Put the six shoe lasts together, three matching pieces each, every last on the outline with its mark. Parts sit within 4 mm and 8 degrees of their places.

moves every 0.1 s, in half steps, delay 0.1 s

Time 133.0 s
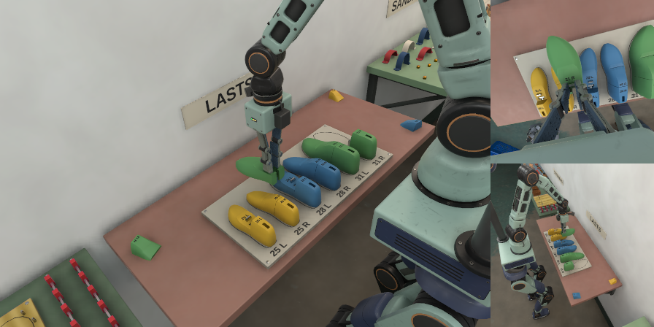C539 R505645433500600500571500571015e555509405

R582488568502502499500
R582488570
R580488570502502499500
R582490570
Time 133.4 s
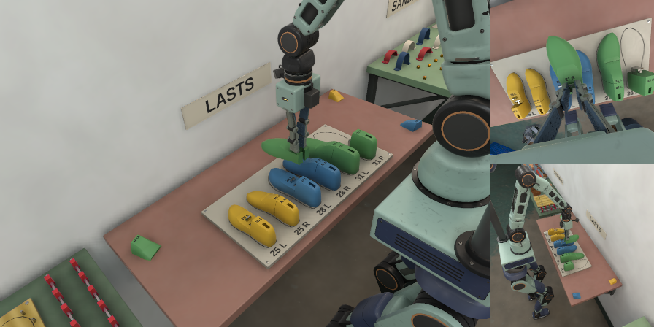C539 R523643449499600500572500570015e564507408

R582490570499502498500
R582490570
R580492570502502499500
R582498570
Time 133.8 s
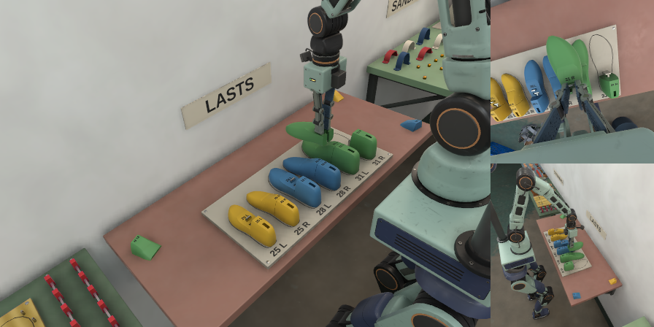C539 R541641464500600500572500569015e569506412

R582508568
R568522558
R553532546
R530532526
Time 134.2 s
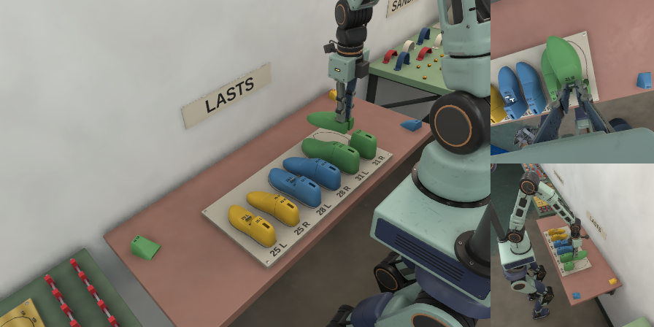C539 R555644476500600500573500569015e572508419

R515528512
R504520505
R501514502
hold
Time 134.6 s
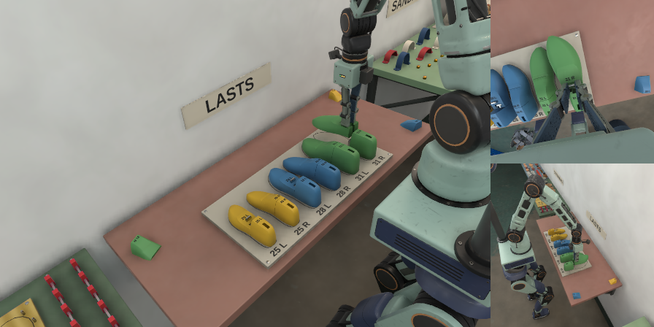C539 R558651479500600501573499569015e571512426

R500500500
hold
hold
R504504494501504502500
R507510489499506503500
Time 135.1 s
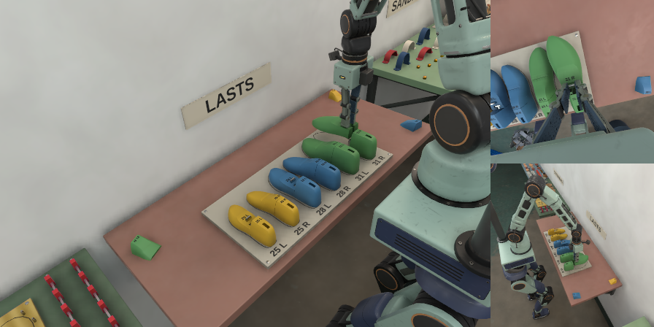C539 R559651479500600501573500568015e571512426

R506512492
R503514497
R499518498
R499520498
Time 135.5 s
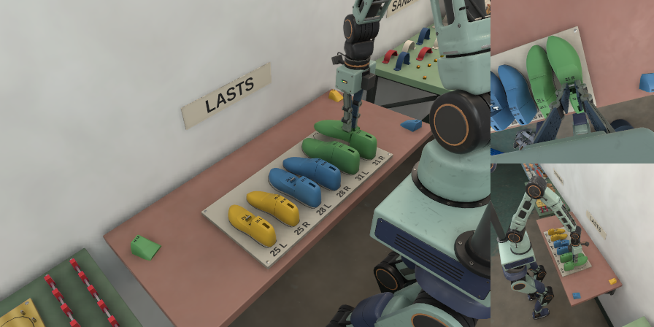C539 R559655478499600500575500567015e571513428

R499522498
R499526498
R499530496
R499530496
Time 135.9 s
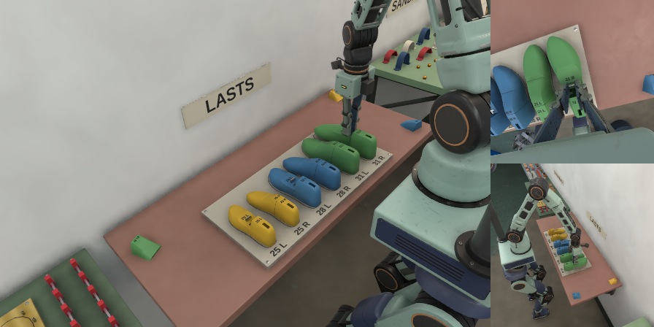C539 R559659478500600500574500567015e570515431

R499530496
R499528498
R499520498
hold
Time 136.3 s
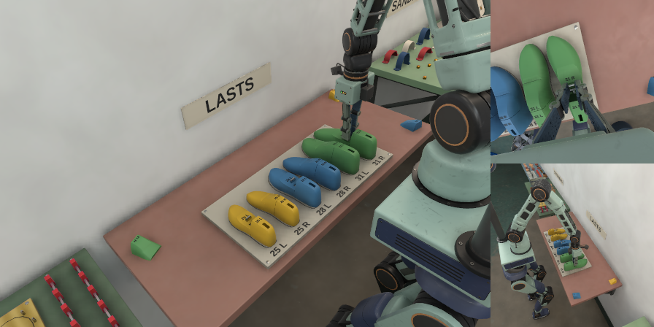C539 R559662478500600501574500567015e569517433

hold
R499508498
R499502498500500500511
R499500498
